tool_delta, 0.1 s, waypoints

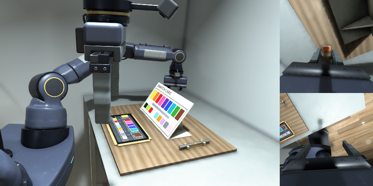R -47 118 318, 0 100 0, 1 0 -100, 110. L 186 350 981, 0 100 -1, -98 0 20, 41. Base. Camera 406, 1 31 95, 100 -4 0

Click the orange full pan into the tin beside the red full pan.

R500500500 L500500506 B500500500
